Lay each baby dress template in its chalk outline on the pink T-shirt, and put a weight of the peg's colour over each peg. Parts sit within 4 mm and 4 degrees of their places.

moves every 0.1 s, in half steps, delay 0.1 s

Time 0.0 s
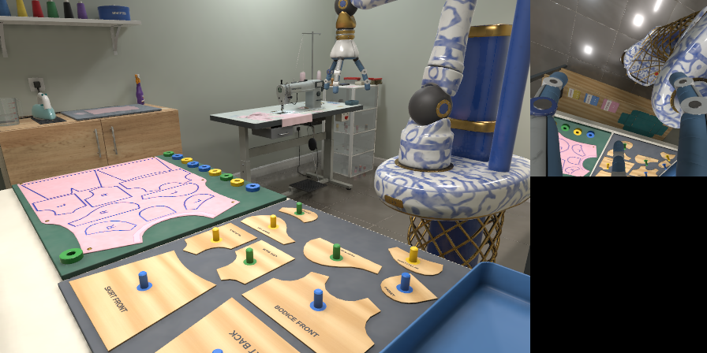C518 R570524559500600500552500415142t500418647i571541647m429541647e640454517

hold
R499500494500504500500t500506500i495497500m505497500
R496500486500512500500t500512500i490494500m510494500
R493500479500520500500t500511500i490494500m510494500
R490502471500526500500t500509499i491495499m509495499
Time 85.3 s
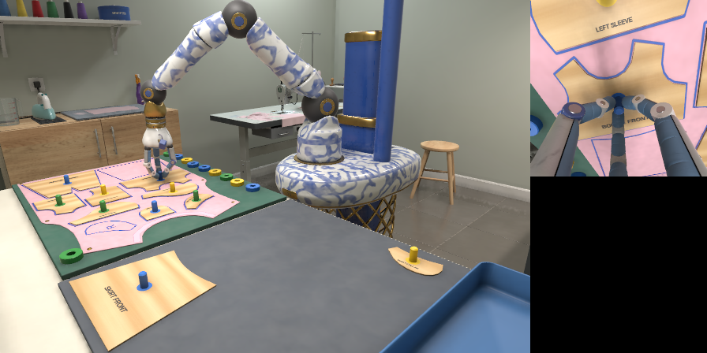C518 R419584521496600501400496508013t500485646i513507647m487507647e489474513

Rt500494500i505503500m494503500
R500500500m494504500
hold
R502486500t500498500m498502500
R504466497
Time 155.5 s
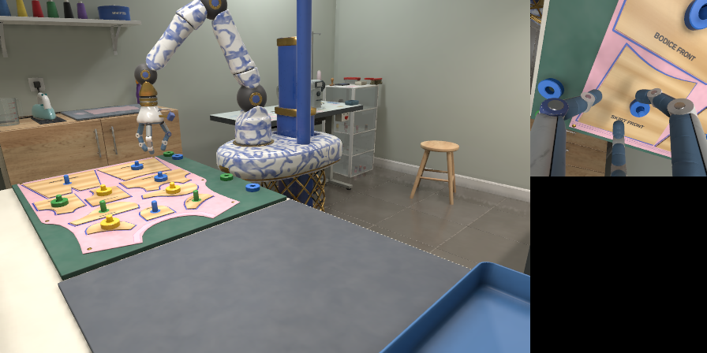C518 R406573566499600496423497436052t500466647i530517646m470517647e466455583

R543500599506468501500
R540506591504470501500
R534514580504474499500
R522522555504482499500
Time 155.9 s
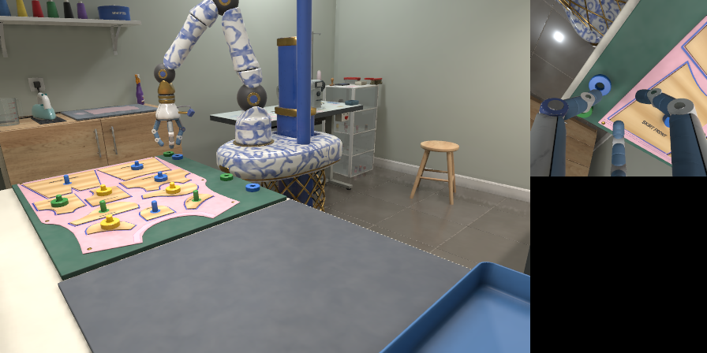C518 R416574586498600499439497421052t500466647i530517646m470517647e473453589

R510526529504492499500
R504520512502496500500
R501508504
hold
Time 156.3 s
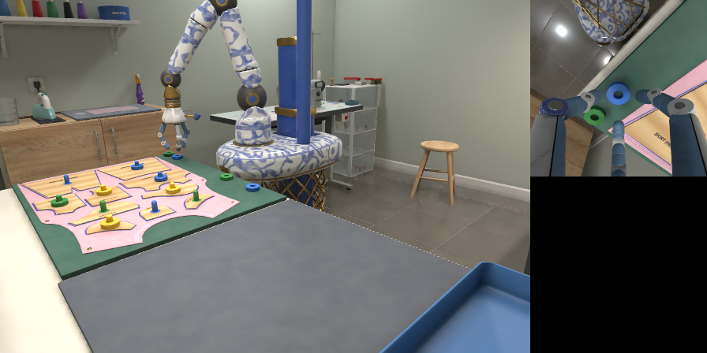C518 R417578590498600500443498418052t500466647i530517646m470517647e471453589

hold
hold
hold
R500512500
R500526500
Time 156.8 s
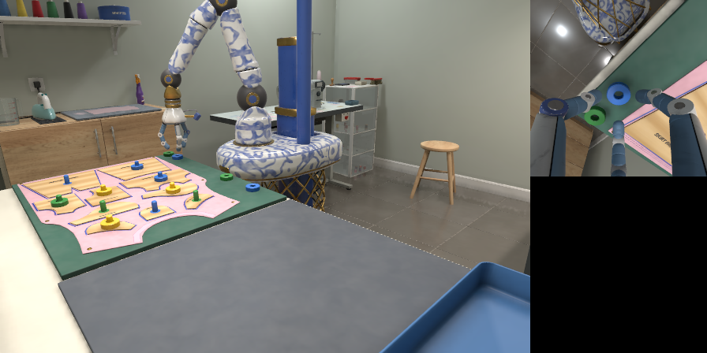C518 R417579590498600500443498418052t500466647i530517646m470517647e470453589

R498532500
R500532500500502500500t500504500i498499500m503498500
R500526500t500506500i496497500m505497500
R500516500
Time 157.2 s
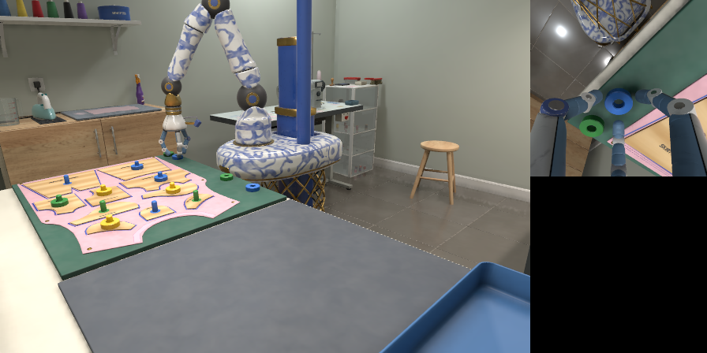C518 R417586590498600500442499418048t500469647i528517646m472516647e464456589

Rt500506500i496497500m505497500
R500502500t500506500i496498500m505497500
R500500500t500506500i496498500m505497500
Rt500500499i496498500m501500499
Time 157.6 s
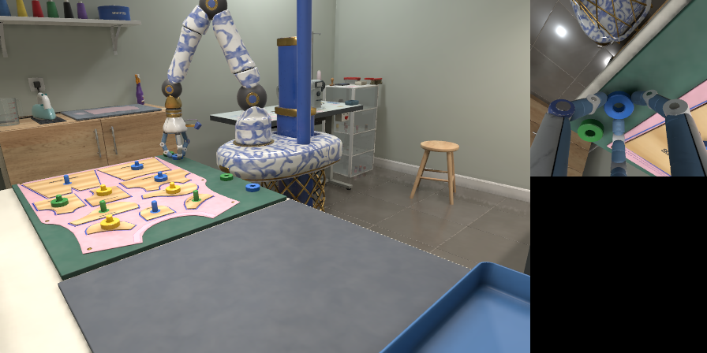C518 R417587590498600500442499418037t500474648i524514647m477514647e463456589

Rt500504498i497499499m504498498
Rt500509496i491495496m510493495
R500496500t500514495i486492494m516490493
R500480500t500511496i489493495m513492495
R495460497
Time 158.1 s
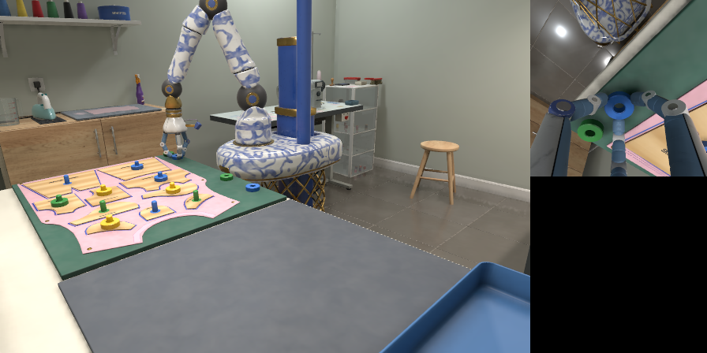C518 R417586590498600500442499418035t500475646i523514646m478513646e464455589

R481450483500496500500
R464448463500492500500
R445464443500488500500t500512496i487492495m514491494
R434482433500484500500t500513495i486491493m515490493
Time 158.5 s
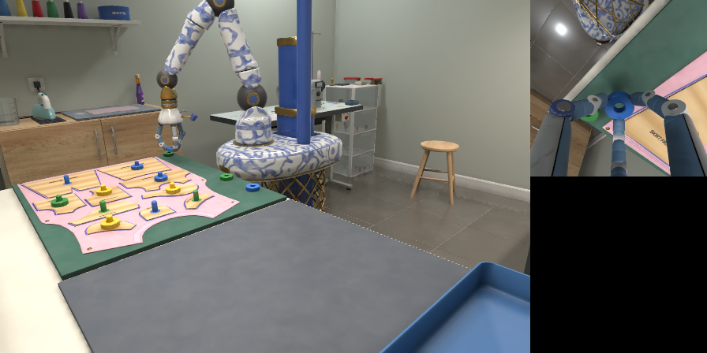C518 R411576584498600500446499416035t500475646i523513646m478513646e468454587

R424494426500484500500t500514495i484490493m517489492
R426498426500484500500
R426500424500484500500i484491493
R424500424500484502500
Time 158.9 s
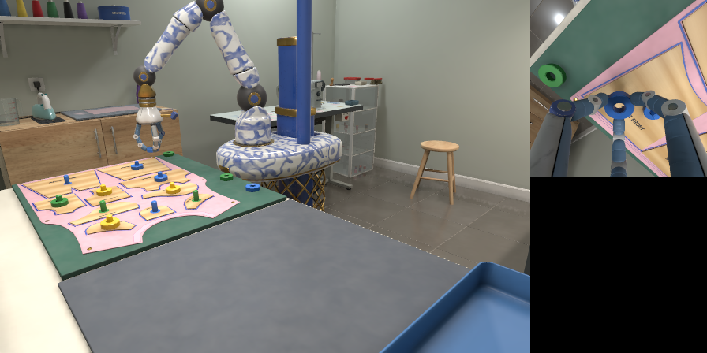C518 R396575568499600500456500410035t500476647i523513646m478513646e455460581

R424500424498484502500
R426500424498484502500
R426500426498484502500
R426500424498484502500
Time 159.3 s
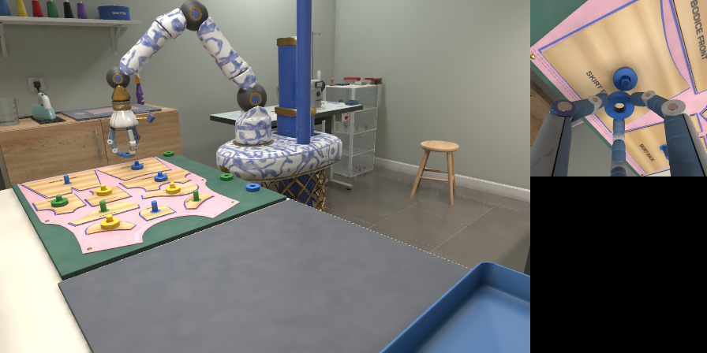C518 R379575552499600500467499405035t500476647i523513646m478513646e443469574

R426500424500484502500
R424500424500482502500
R424500424498484502500
R426500426498484502500
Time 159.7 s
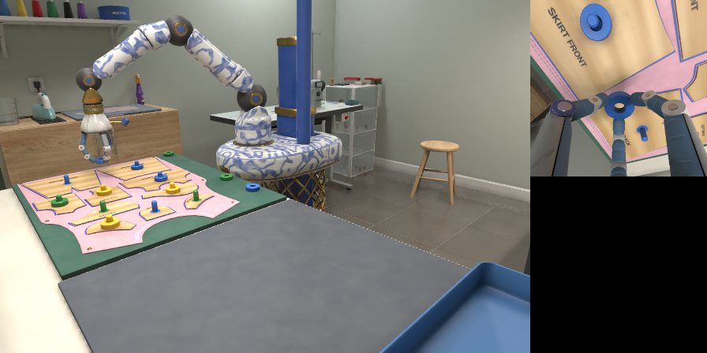C518 R363575535499600500480500402035t500476647i523513646m478513646e431483566

R433500431500486502500
R443502440500488502500
R457504456498490502500
R469504470498492502500
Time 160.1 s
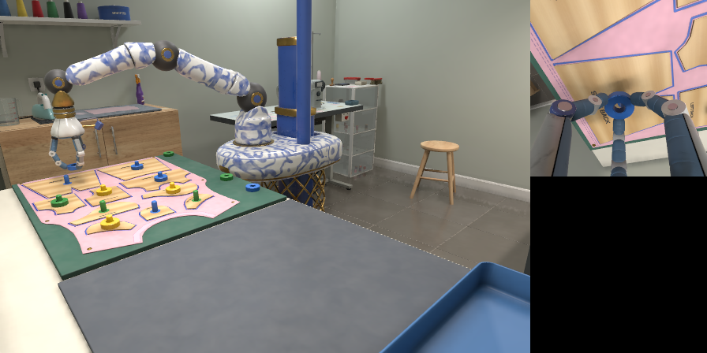C518 R349575521499600500489500401035t500476647i523513646m478513646e422503557

R484502486
hold
R500498500
hold
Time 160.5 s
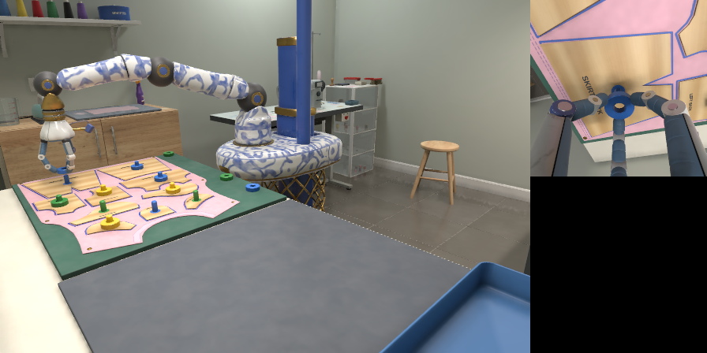C518 R346576519498600499492499400035t500476647i523513646m478513646e420508556

hold
R498502502
R499506504
R500512502
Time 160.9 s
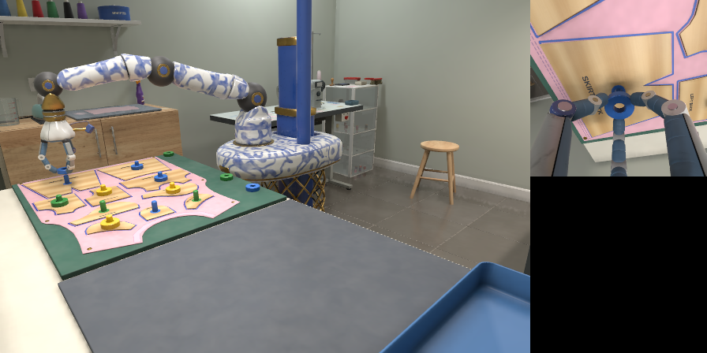C518 R346577519498600499492499400035t500476647i523513646m478513646e420508556

R500514500
R500518500i484490492m516488492
R500520502
R500522502
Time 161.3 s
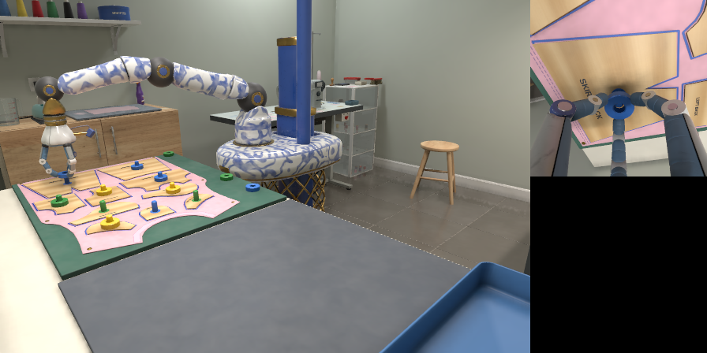C518 R346581519498600499492499400035t500475647i523513646m478513646e420509556

R500522500t500511496i488493495m513491495
R500520500t500504499i496498499m505497499
R500514500t500499500i501500500m500501500
Rt500499500i501500500m499501500
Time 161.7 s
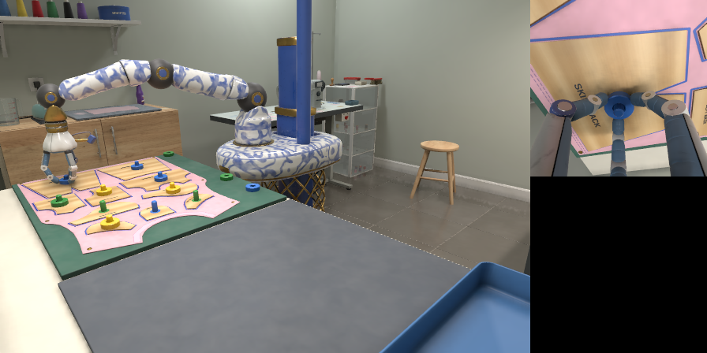C518 R346585519498600499492499400037t500474647i523514646m477513647e419510556

Rt500498500i502501500
Rt500498500i502501500m498501500
Rt500493499i505503500m495502499
Ri505503500m495503499
R502498500t500499499i501500500m500500499
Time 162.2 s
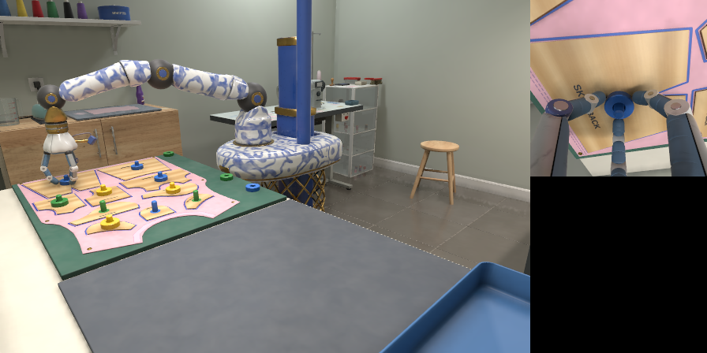C518 R346585519498600499492499400048t500468647i528516646m473516646e419510556

R502482502t500498500i502501500m498502500
R503462504t500498500
R516452524
R531456548
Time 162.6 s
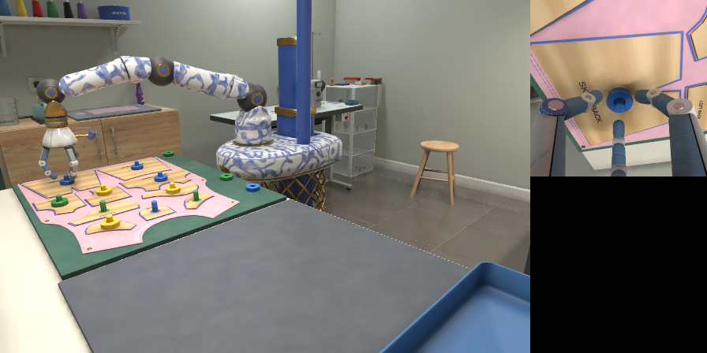C518 R348579521498600499492499400052t500466646i530517646m471517646e421503558

R547468570
R557484583500500498500
R564494590
R564498590
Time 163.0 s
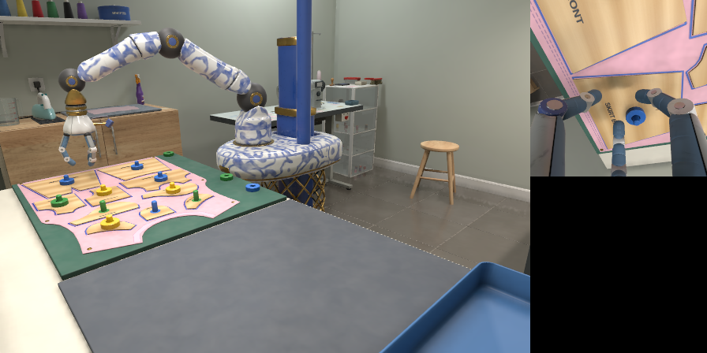C518 R359575538497600499492498400052t500465646i530517646m471517646e430482569

R564500590
R564502590
R562500590501502496500
R562500590
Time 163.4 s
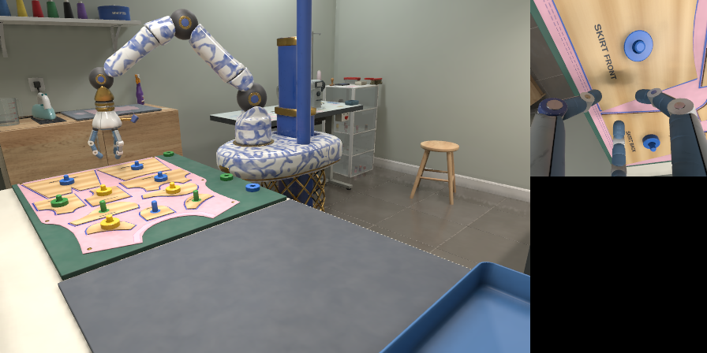C518 R373575557498600499491498400052t500465646i530517646m471517646e441469579

R561500588
R563500588
R561500588
R561500588
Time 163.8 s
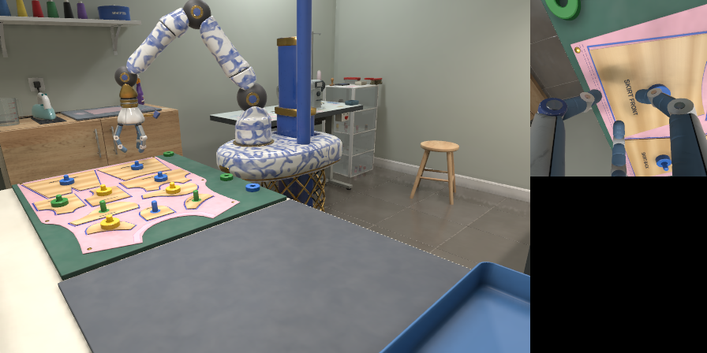C518 R387575577498600499491499400052t500465646i530517646m471517646e451461588

R561498588502500498500
R560498588
R554502581501500496500
R548508568
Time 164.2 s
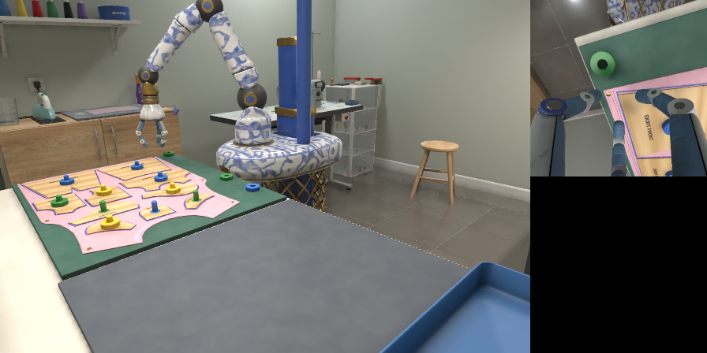C518 R400575595499600499491499400052t500465646i530517646m471517646e460457594

R533514548
R520520527
R508516513
hold
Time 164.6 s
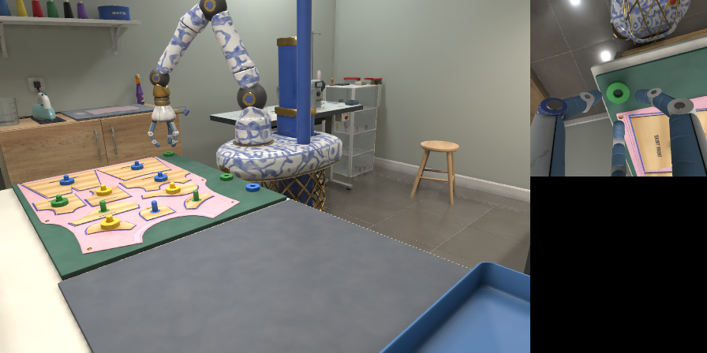C518 R405578603500600499491499400052t500465646i530517646m471517646e461457596

hold
hold
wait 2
R502526500
R502550500t500502500i498499500m502499500
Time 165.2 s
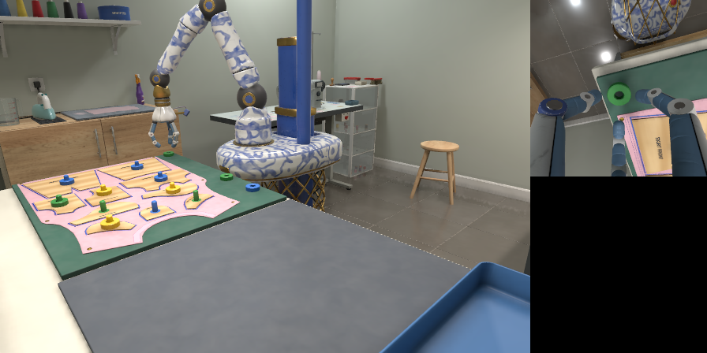C518 R405579603500600500491500400052t500465646i530517646m471517646e459457596

R500542500t500505500i496498500m504497500
R502522500
R502508500t500504500i496498500m504497500
Rt500504500i496498500m504498500
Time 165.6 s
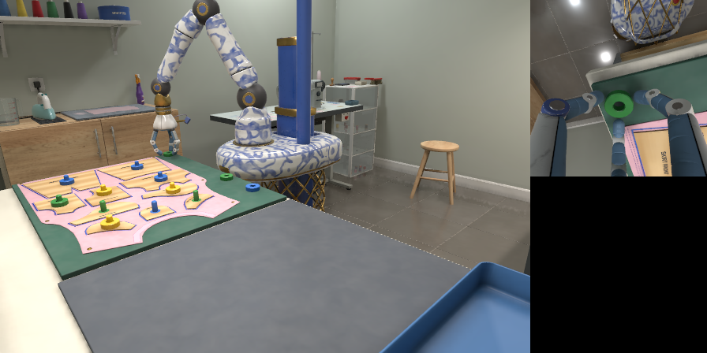C518 R405587603500600500491500400044t500470646i527516646m474515646e455460597

Rt500504500i496498500m504498500
Rt500504500i496498500m504498500
Rt500499500i496497500m499500500
Rt500504499i495497498m505497498
R500496500t500509497i489493495m512493495
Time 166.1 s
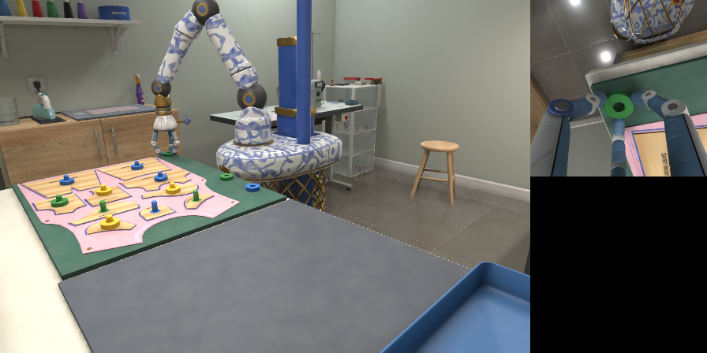C518 R405587603500600500491500400038t500472647i523513647m476514647e455460597

R500480498t500510496m513493495
R499460494
R500450472
R498450444t500509497i489494495
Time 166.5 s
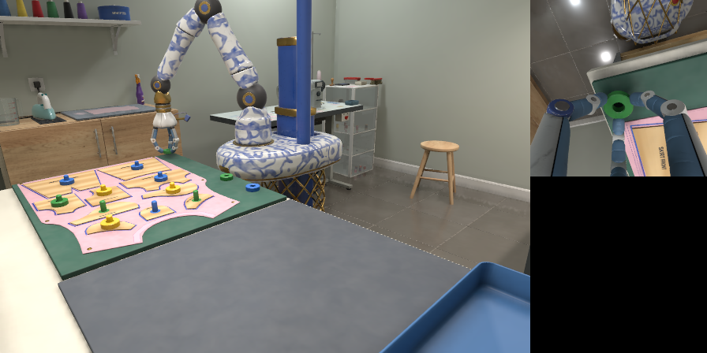C518 R405581601500600500491500400035t500474646i522513646m478513646e460457595

R496466416t500510496i487493494m513492494
R495484400498500500500t500512496i485492493m515491493
R494496394t500512495m516490492
R496498391
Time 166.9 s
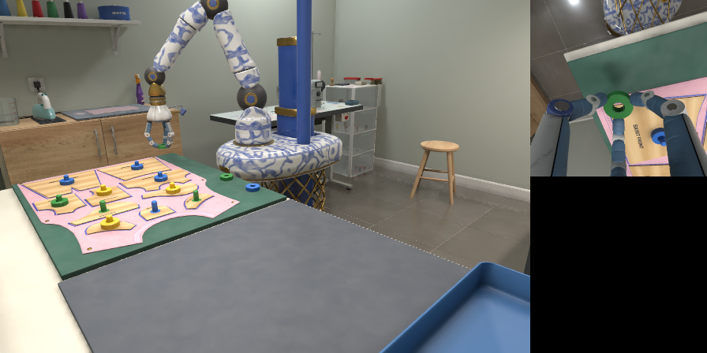C518 R404575582500600500491500400035t500474646i522513646m478513646e463456589

R496500391
R496500389
R496500391
R496500391
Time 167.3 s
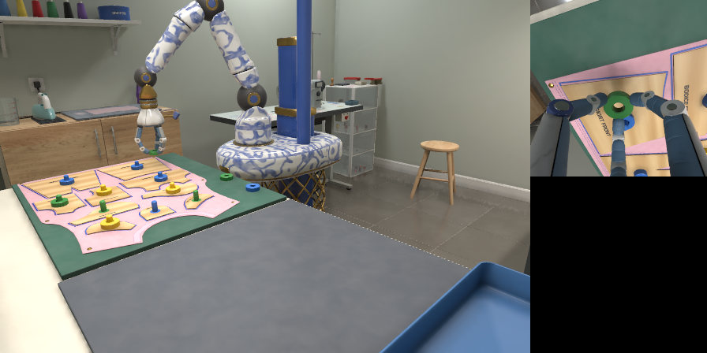C518 R403575558500600500491500400035t500474646i522513646m478513646e459458581

R496500391
R496498389
R496498391
R494500392
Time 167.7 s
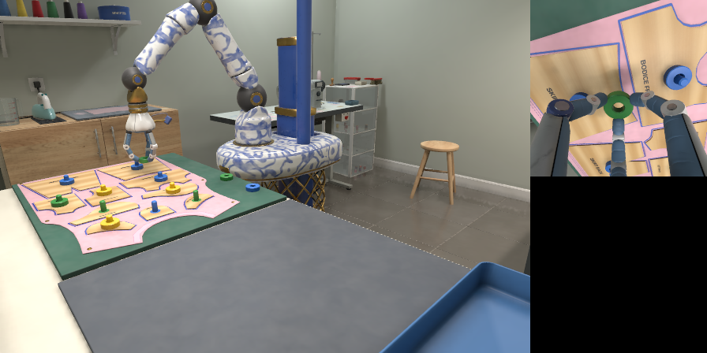C518 R402575534500600500491500400035t500474646i522513646m478513646e453463571

R494500392
R496500391498500502500
R496500391
R496498391
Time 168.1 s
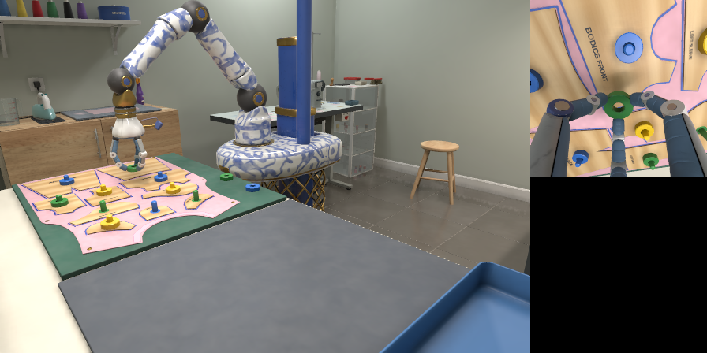C518 R401575510500600500491500400035t500474646i522513646m478513646e449470558

R496498389
R496500389
R496500391
R496500393
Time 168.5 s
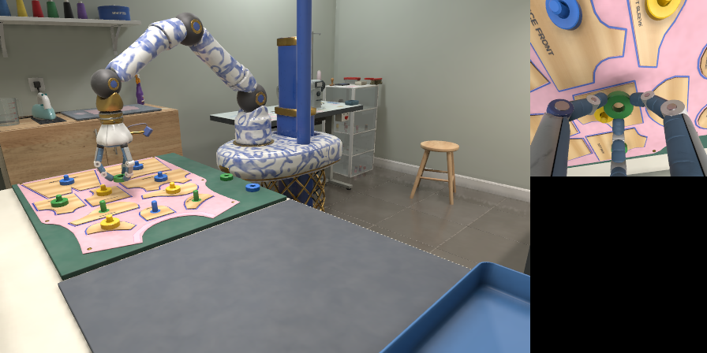C518 R400575486500600500491500400035t500474646i522513646m478513646e445483544

R495500400498498502500
R495500414
R497502436
R498504458
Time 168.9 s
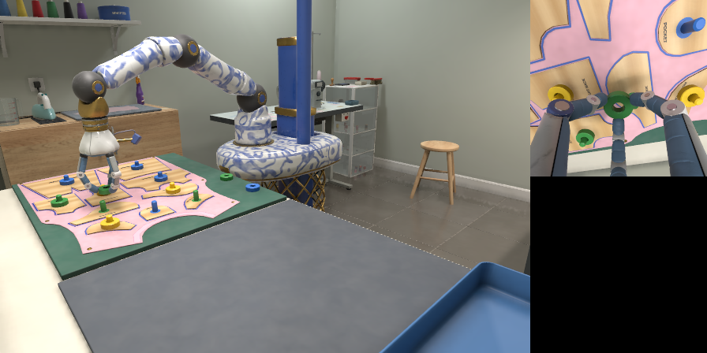C518 R399575466500600500492500400035t500474646i522513646m478513646e444499531

R499502478
hold
hold
hold
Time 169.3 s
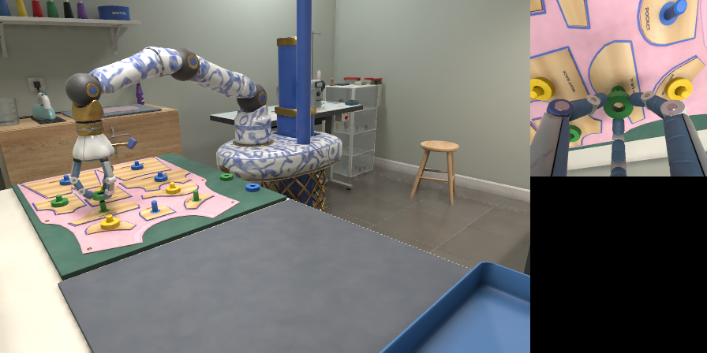C518 R399576462500600499492499400035t500474646i522513646m478513646e444502529

hold
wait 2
R498498500
hold
hold
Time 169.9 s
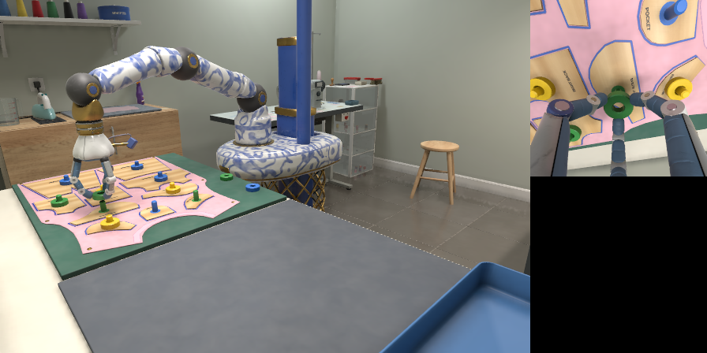C518 R399576462500600499492499400035t500474646i522513646m478513646e444502529

hold
R500502502
R500504502
R500508502
R500514502
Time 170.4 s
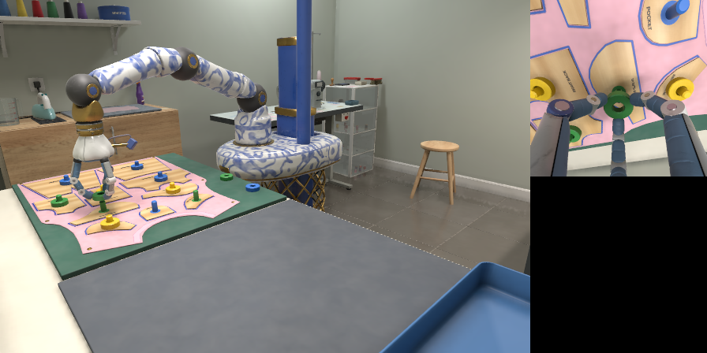C518 R399577462500600499492499400035t500474646i522513646m478513646e444502529

R500518500
R500520500
R502522500
R500524502t500509497i489493495m512493495
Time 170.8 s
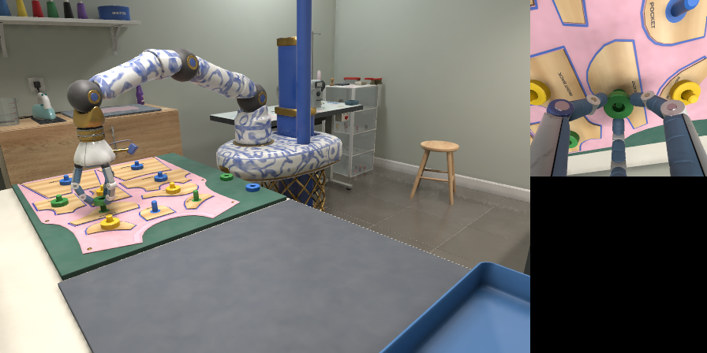C518 R399581462500600499492499400035t500474646i522513646m478513646e444504529

R500520502t500503499i496498499m504498499
R500514500t500499500i501500500m499500500
Rt500499500i501501500m499501500
R500500500t500498500i501501500m499501500
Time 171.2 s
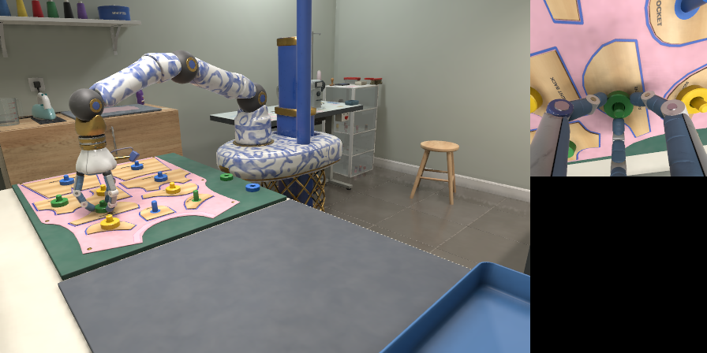C518 R399585462500600499492499400038t500473646i523513646m476513647e443505529

Rt500498500i502501500m498501500
Rt500495500i505503500m496502500
Rm496502500
R500498500t500499500i502501500m498501500
R500482500t500498500i503501500m497502500
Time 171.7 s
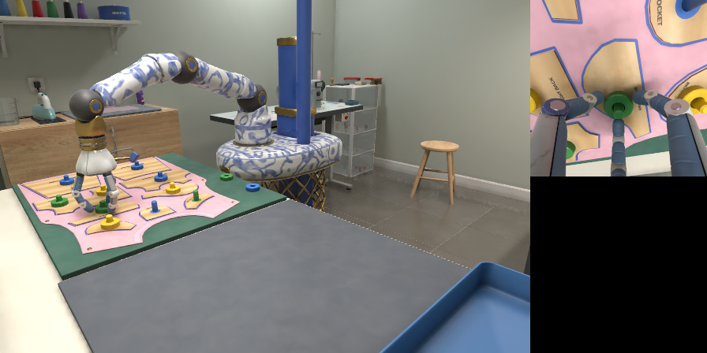C518 R399585462500600499492499400048t500468646i528516646m473516647e443505529

R505464503t500498500i502501500
R519454517
R537456535
R556468550
